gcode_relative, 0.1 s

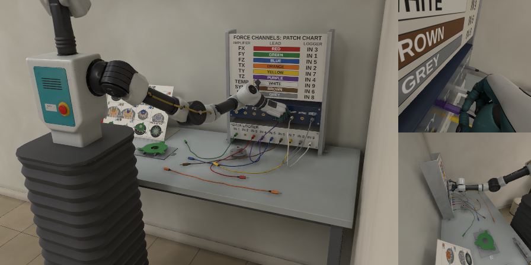R 630 -598 169, 48 -13 -86, 0 -99 15, 0, tips 17 37 107, 19 53 108, 6 45 63, -10 43 56, -22 42 51. Base. Camera -935 -918 736, 84 40 -36, 41 -91 -5

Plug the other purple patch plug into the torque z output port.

M100 (thumb) 0.2 0.9 -0.9
M100 (index) 1.0 -1.1 -1.0
M100 (base) 0.0 0.0 -0.1
